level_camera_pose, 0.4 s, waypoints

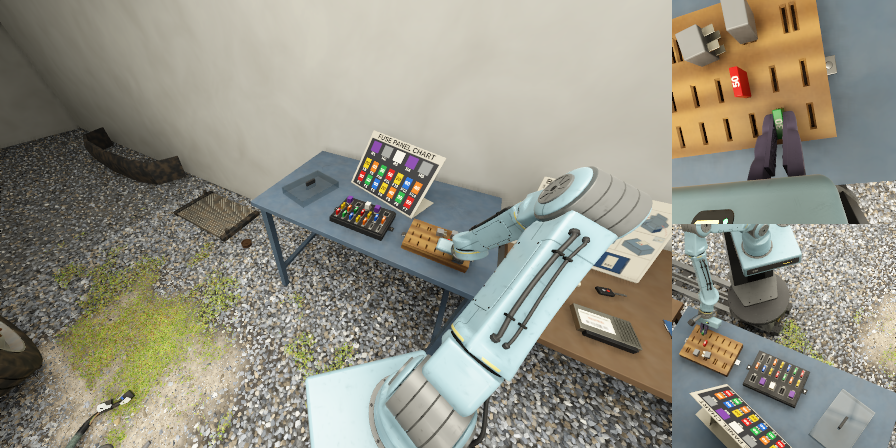R 454 658 540, 29 82 49, 86 0 -50, 7. Base. Head -12 43. Camera 713, 0 68 73, 100 0 0
R613665385529582549586500450007 B500500500 E500500

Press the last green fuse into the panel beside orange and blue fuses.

R612656386528582550586500450000 E501500
